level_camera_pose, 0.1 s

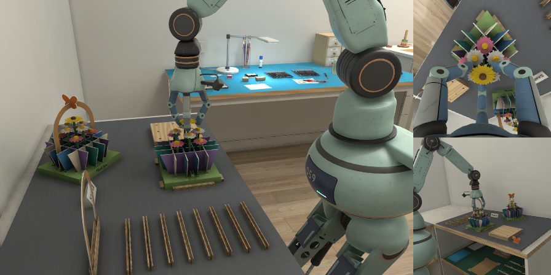R -47 330 825, 1 100 -1, -88 0 -48, 39, tips 0 -27 146, 24 14 146, -24 14 146. Base. Camera 486, 0 41 91, 100 0 0
R488582456501600499412500452039t500500500i500500500m500500500 B500500500

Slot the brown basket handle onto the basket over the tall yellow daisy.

Ri501500500
